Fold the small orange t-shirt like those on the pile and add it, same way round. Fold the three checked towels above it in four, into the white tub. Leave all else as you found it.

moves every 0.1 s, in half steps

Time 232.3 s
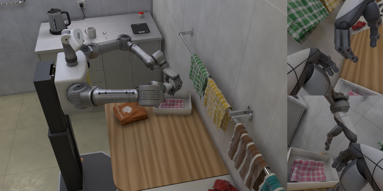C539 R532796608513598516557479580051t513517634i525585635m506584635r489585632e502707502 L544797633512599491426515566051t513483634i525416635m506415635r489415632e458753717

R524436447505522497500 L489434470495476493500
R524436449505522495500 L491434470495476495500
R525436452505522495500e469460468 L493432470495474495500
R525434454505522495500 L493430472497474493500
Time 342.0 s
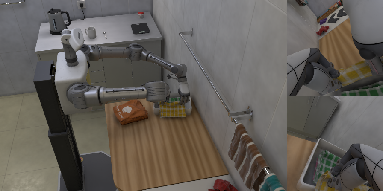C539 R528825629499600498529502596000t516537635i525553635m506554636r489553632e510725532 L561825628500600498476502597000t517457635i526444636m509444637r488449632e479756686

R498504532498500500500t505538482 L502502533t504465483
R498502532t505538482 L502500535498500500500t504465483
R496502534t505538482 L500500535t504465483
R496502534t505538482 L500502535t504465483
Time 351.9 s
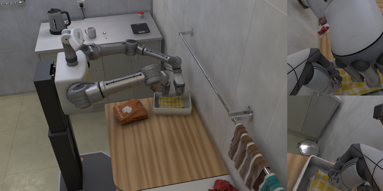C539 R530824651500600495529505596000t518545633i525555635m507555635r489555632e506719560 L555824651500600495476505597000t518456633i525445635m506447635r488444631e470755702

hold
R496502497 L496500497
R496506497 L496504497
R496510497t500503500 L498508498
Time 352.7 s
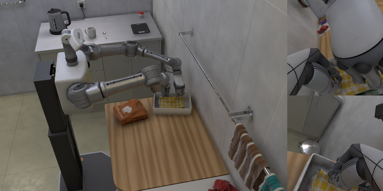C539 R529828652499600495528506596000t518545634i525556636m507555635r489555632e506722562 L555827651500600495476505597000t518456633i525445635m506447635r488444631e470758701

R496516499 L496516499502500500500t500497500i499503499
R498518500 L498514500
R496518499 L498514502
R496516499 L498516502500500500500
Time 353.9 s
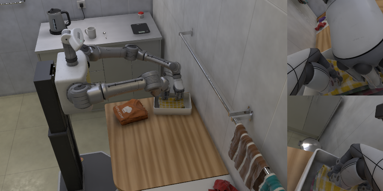C539 R529838654499600495528506596000t518549633i526555636m507551633r489551632e506732564 L555838653500600495476505597000t518452633i526446636m508449634r488448631e470763698

Rt503528486 Lt503471485m497509496
Rt503528486 Lt503471485
Rt503528485 Lt503471485
R496500497t503528485 L496498497t503473486
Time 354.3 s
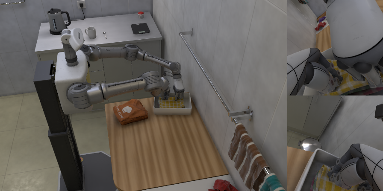C539 R529838654499600495528505596000t518549633i526555636m507551633r489551632e506732564 L555838653500600495476505597000t519450632i526444636m505456632r488448631e470763698

R497502495t503528485 L496500497t503473486
R497502495t503528485m499494497 L496502497t503473486
R498502498t503528485 L497504495t503473486
R498504498t503528485 L498504498t503473486m501501499
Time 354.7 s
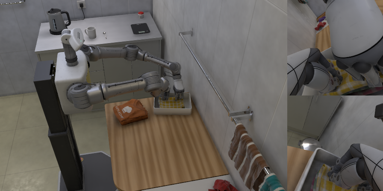C539 R529838654499600495528505596000t518549633i526555636m506551633r489551632e506733564 L555838653500600495476505597000t519449633i527444636m505456631r488448631e470764697

R496504497t503528485 L498504498t503474486
R497504495t503528485 L496504497t503474486
R497504495t503528485 L496504497t503473485i493523489
R496504497t503528485 Lt503473485
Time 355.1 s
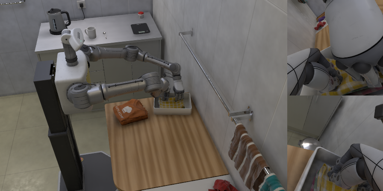C539 R530840654499600495528505596000t518549633i526555636m506550633r489551632e506734564 L555840653500600495476505597000t519449633i527444636m506456631r488448631e470765697

Rt503528485 Lt503473485
Rt503528485 Lt503473485
Rt503528485 Lt503473485
Rt503528485 Lt503473485
R497498495t503528485 Lt503473485
Rt503528485 Lt503473485
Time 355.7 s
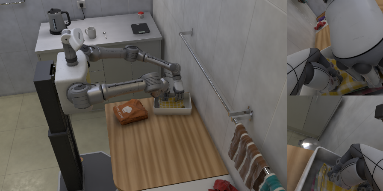C539 R530840654499600495528505596000t518549633i526555636m506550633r489551632e506734564 L555840653500600495476505597000t519449633i526444636m506456631r488448631e470765696

Rt503528485 Lt503473485
Rt503528485 Lt503473485
Rt503528485 Lt503473485
Rt503528485 Lt503473485
Rt503528485 Lt503473485
Rt503528485 Lt503473485
Rt503528485 L496498497t503473485
Rt503528485 Lt503473485
Rt503528485 Lt503473485
Rt503528485 Lt503473485
Rt503528485 Lt503473485
Rt503528485 Lt503473485
Rt503528485 Lt503473485
Rt503528485 Lt503473485
Rt503528485 Lt503473485
Rt503528485 Lt503473485
Rt503528485 Lt503473485
Rt503528485 Lt503473485
Rt503528485 Lt503473485
R496500497t503528485 L498500498t503473485
R496502497t503528485 L498502498t503473485
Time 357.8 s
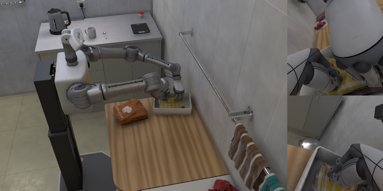C539 R530840654499600495528505596000t518549633i526555636m506550633r489551632e506734564 L555840653500600495476505597000t519449633i526444636m506456631r488448631e470765696

R496504497t503528485 L496502497t503473485
R497504495t503528485 L496502497t503473485
R497504495t503528485 L496502497t503473485
R496504497t503528485 L496504497t503473485
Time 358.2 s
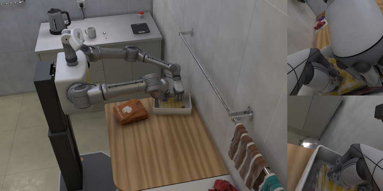C539 R529841654499600495528505596000t518549633i526555636m506550633r489551632e506735563 L555841653500600495476505597000t519449633i526444636m506456631r488448631e470766696

R496504497t503528485 Lt503473485
R496504497t503528485 L498502498t503473485
Rt503528485 Lt503473485
R498502498t503528485 Lt503473485
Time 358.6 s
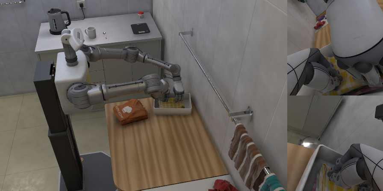C539 R529842654499600495528505596000t518549633i526555636m506550633r489551632e506737564 L555842653500600495476505597000t519449633i526444636m506456631r488448631e470766695

Rt503528485 Lt503473485
Rt503528485 L496498497t503473485
Rt503528485 Lt503473485
R497494495t503528485 L496494497t503473485
R497490495t503528485 L496488497t503473485
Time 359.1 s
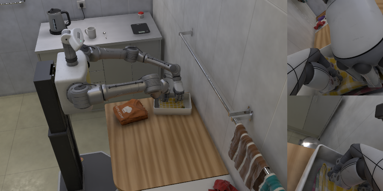C539 R529842654499600495528505596000t518549633i526555636m506550633r489551632e506736564 L555842653500600495476505597000t519449633i526444636m506456631r488448631e470766696

R496482497t503528485 L496482499t503473485
R496476497t503528485 L496476499t503473485
R496470497500502498500t503528485 L496468499t503473485
R496466497t503528485 L496464499t503473485
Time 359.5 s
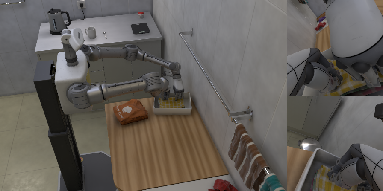C539 R530837654500600495529505595000t518549633i526555636m506550633r489551632e506733563 L555837653500600495476505597000t519449633i526444636m506456631r488448631e470764698

R496464497t503528485 L498462498t503473485
R496462497t503528485 L498462498t503473485
R497464495t503528485 L498462498498500500500t503473485
R495464495t504518491i496485493m500498499r500502500 L499464496t499504501i498505498m500491504r500498500
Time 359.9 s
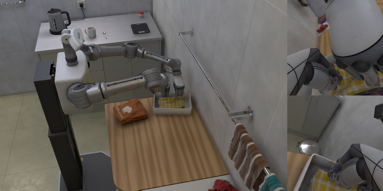C539 R529830654500600495529505595000t518549633i526555636m506550633r489551632e506726562 L555829653500600494476505597000t519449633i526443636m506456631r488448631e469761700

R491464494t502511494i497490495m500500501r500504500 L501464496i498503499m500490504r500496500
R489464496t501503498i498496498m500502501 L503464494t499503500
R489466494t500501499i497498499m500502501 L505464495t501496497i498507497m500494502e514478490
R489466494t500498500i499498500m500503501 L507464493t500499499i499506498m500494503
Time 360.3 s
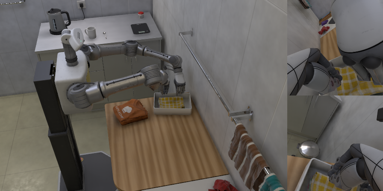C539 R528822653500600495529505596000t518547633i526557636m506552634r489555632e506720561 L556823652500600494476505597000t518451632i526443636m506452632r488445631e470757701

R487466494m500502501 L507466493t500501500i500504498m500494503
R487470494i499498499 L506468491i499503499
R489476494i499498499 L503476492t500502500i499503499
R491484494 L503482494
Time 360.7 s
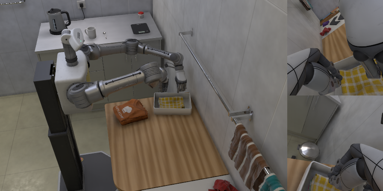C539 R526817652500600495529505595000t518544633i525554635m506554635r489555632e505715559 L558817651500600494476505597000t518451632i526442636m506451632r488445631e471753700

R494490497 L503488496
hold
hold
Lm500495503
R495498495i501502500 Lm499495503
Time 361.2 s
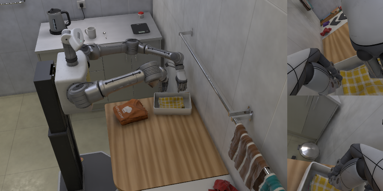C539 R526816652500600495529505595000t517544633i525553635m506554635r489555632e505713559 L559816651500600494476506597000t518452632i526443636m506451633r488445631e472753700

R496494489502502500500t499495501i502509503m501507502r499507501 L496494501500498500500t498508502i501496501m500488504r500493502
R496490479504506499500t496475502i504530504m501522503r499525503 L493488507500494500500t495528503i504477503m500472505r500473504
R497482463504510499500t493457501i502546502m501541502r500538502 L489480514500488500500t493542502i501457501m501456502r500462502
R497474451507514497500t494460499i500540500m500540499r500537499e514508434 L486472520500484500500t493541499i500465500m500459499r500464498
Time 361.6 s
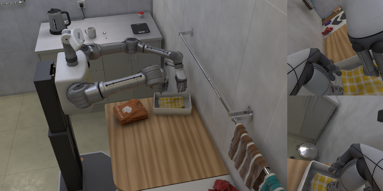C539 R526815649500600497533503594040t514521636i528578640m507577638r488579635e507715552 L558815653500600494471506596041t514477635i529420639m505421639r488420635e470752703

R495466440507516497500e513508419 L483466527500480498500i498480498m500475497
R492466431509518498500i498510497m499512498r500512497e511514410 L480462531498476498500i497490497r500488498
R493466426509520498500t500498499i498506497 L476464532498476498500t500503499m501498499
R494468424509522498500 L474466532498476498500
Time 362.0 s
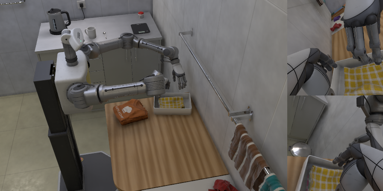C539 R525807636503600503545496589089t510497633i526601638m506604636r488603631e509717532 L554807660502600494456507590090t510503633i526397636m506396636r488396632e462747714

R494472424509520498500 L474472530498474498500
R494476424509520498500i500501499 L472474529498474500500t500499501i500501500e462476538
R494480424506518499500t500501501i500499500 L470478529498476500500i500501500e461476535
R493482426502516498500 L471480527498476498500e464478532
